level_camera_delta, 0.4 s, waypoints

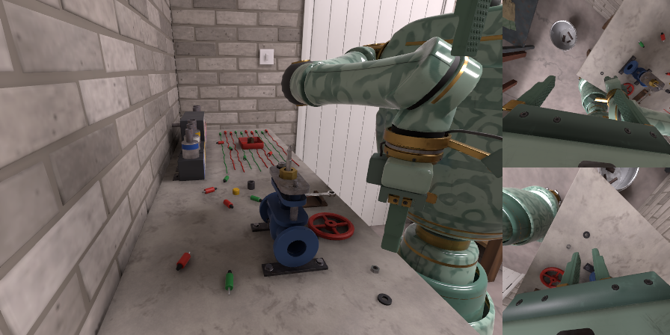R 200 222 315, -1 100 0, -54 0 -84, 23. L 198 -22 174, 0 100 0, -48 0 87, 110. Base. Camera 334, 0 35 94, 100 0 0

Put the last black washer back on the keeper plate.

R504583493500468500500 L500500500 B500500500
